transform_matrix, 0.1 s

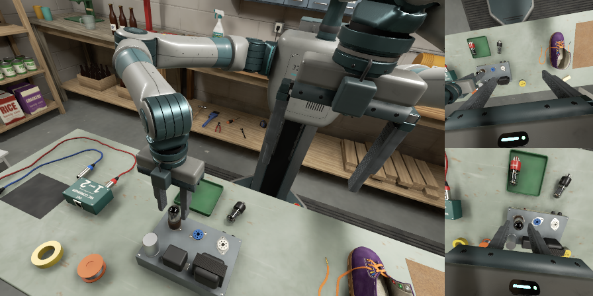R 665 -237 123, 0 0 -100, 0 100 0, 50. L 637 8 344, 0 0 -100, 0 100 0, 128. Camera 933 -58 575, -75 -22 -63, -35 93 10
right matrix: -1.000 -0.004 -0.004 0.665 -0.004 1.000 0.002 -0.237 0.004 0.002 -1.000 0.123; gripper: 0.050
left matrix: -1.000 0.001 -0.002 0.637 0.001 1.000 0.002 0.008 0.002 0.002 -1.000 0.344; gripper: 0.128

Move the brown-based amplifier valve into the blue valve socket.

right matrix: -1.000 -0.003 -0.001 0.664 -0.003 1.000 0.001 -0.238 0.001 0.001 -1.000 0.087
left matrix: -1.000 0.001 -0.001 0.637 0.001 1.000 0.001 0.008 0.001 0.001 -1.000 0.344
